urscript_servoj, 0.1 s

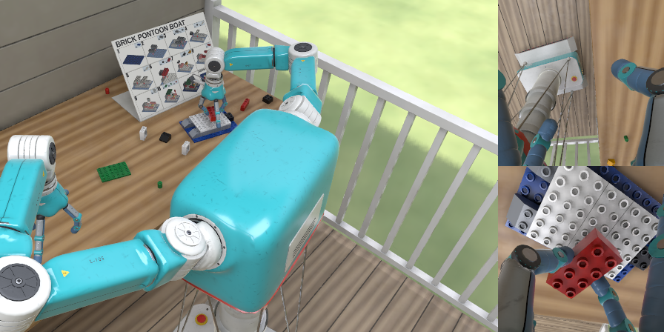R joints 49 83 -54 100 -92 80 -20, 430 -463 84, 0 -1 -100, -67 -75 0, 25, tips 0 -17 122, 86 0 117, 0 21 123, -83 0 119. L joints 114 95 -89 128 -62 91 83, 331 331 301, 0 0 -100, 87 49 0, 73, tips 0 43 123, 94 0 111, 0 -43 123, -93 0 111. Torso joints 392. Base. Camera -287 727 1134, 30 -66 -68, -86 -50 10
servoj([0.8490, 1.4568, -0.9424, 1.7532, -1.6087, 1.3909, -0.3485]) # right
rq_move(205) # right
set_thumb([0.000, -0.017, 0.122]) # right
set_index([0.086, 0.000, 0.117]) # right
set_middle([0.000, 0.021, 0.123]) # right
set_ring([-0.083, 0.000, 0.119]) # right
servoj([1.9876, 1.6625, -1.5490, 2.2277, -1.0881, 1.5813, 1.4547]) # left
rq_move(107) # left
set_thumb([0.000, 0.043, 0.123]) # left
set_index([0.094, 0.000, 0.111]) # left
set_middle([0.000, -0.043, 0.123]) # left
set_ring([-0.093, 0.000, 0.111]) # left
set_torso([0.392])
set_base([0.000, 0.000, 0.0000])

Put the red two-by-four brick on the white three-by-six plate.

servoj([0.7966, 1.5052, -0.9382, 1.6731, -1.5843, 1.3403, -0.6188]) # right
rq_move(234) # right
set_thumb([0.000, 0.008, 0.105]) # right
set_middle([0.000, -0.017, 0.095]) # right
set_ring([-0.083, 0.000, 0.118]) # right
rq_move(108) # left
set_index([0.097, 0.000, 0.108]) # left
set_ring([-0.096, 0.000, 0.108]) # left
set_base([0.000, 0.000, -0.0003])
